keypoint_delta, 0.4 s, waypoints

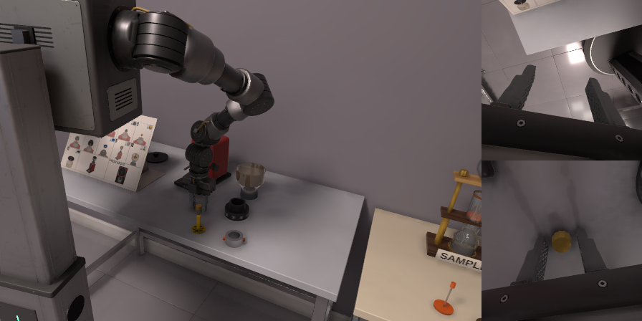R -111 688 1070, 0 100 1, 91 0 -42, 38. L -663 357 1192, 0 100 0, 60 0 -80, 66. Base. Camera 703, 3 42 91, 100 -6 0

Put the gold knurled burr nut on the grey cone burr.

R500500500534500484465500516 L500500500 B500500500
